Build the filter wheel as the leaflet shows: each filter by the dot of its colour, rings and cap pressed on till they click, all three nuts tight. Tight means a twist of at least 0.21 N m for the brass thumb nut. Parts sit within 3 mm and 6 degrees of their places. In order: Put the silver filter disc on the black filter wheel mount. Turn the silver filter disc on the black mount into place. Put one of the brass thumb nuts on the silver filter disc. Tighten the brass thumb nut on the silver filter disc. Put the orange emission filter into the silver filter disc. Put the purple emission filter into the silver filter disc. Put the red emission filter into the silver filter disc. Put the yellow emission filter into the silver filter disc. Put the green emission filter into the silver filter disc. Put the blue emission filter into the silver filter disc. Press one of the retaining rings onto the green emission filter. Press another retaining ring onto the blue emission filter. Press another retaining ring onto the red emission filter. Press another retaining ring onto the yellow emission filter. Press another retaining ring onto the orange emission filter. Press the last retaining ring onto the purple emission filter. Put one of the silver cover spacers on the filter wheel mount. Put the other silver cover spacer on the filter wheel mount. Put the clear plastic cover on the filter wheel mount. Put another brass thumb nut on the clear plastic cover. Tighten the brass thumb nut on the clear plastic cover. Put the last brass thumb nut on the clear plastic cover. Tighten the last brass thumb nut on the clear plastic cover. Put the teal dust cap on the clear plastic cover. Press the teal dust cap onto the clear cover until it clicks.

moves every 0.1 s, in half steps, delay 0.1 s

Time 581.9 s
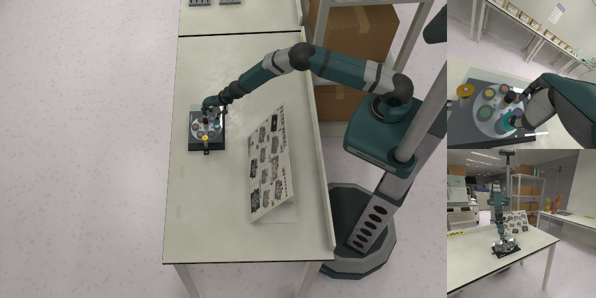C558 R465892534492599486413500549025t515518624i515574625m506544574e554777513

R500512500t500501501
R502514499
Rt501502501
hold
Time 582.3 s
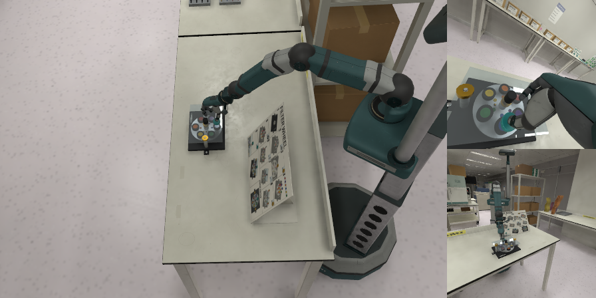C558 R465892534493599486413500549025t515519625i515574625m506544574e553777513

R500514500
hold
hold
R502504499t501502500
R502494499
